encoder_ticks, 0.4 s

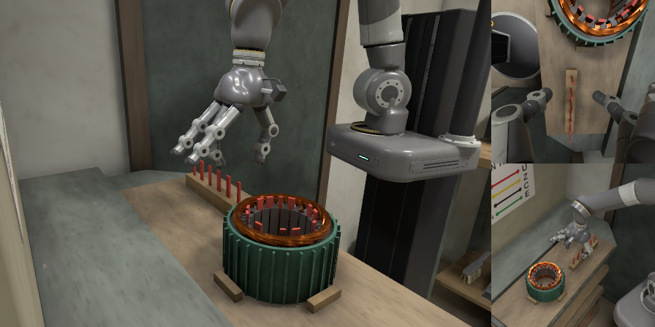R joints 23 8 38 122 -21 55 -11, 486 93 158, 7 2 -100, 97 25 8, 72, tips 0 -49 176, 30 125 157, 0 46 178, -30 125 157. Torso joints 735. Camera 713 689 363, -35 -88 -33, -93 36 3
2315,2143,2479,3438,1806,2672,1928,72,0,-49,176,30,125,157,0,46,178,-30,125,157,735

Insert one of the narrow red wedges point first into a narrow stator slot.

2307,2157,2476,3444,1798,2653,1948,58,0,-42,176,30,124,157,0,38,178,-30,124,157,735
